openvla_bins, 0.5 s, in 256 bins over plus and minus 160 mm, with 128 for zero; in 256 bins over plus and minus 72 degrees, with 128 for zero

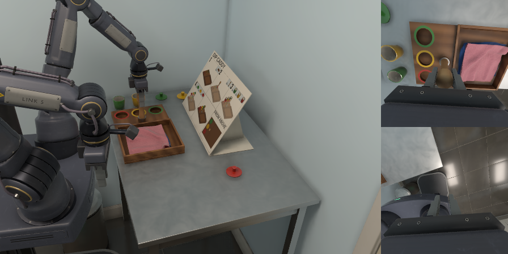R -224 129 922, -2 83 56, 9 56 -82, 22. L -209 -107 1536, -2 83 56, 29 54 -79, 34. Base. Camera 900, 2 -83 -56

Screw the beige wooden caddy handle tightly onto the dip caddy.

129 128 128 128 128 128 51 124 129 128 128 128 128 57 128 128 128
